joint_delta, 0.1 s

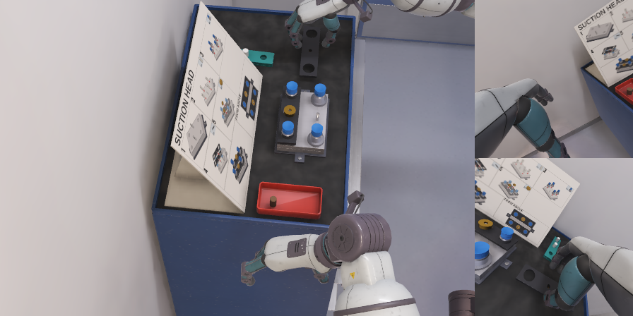R joints 15 87 46 107 83 -77 18, 644 -595 1035, 3 0 -100, 100 -4 3, 51, tips 21 22 153, 34 93 155, 9 94 154. L joints 146 47 -74 116 80 -97 67, 683 124 1140, 0 0 -100, -100 0 0, 119, tips 22 14 152, 30 -130 154, 6 -130 154. Torso joints 269. Base. Camera 709 729 2489, 6 -54 -84, -100 -8 -2

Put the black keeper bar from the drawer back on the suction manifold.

R498488493483491510473500t500500500i500500500m500499500 L500501500500500500499500 B500500500
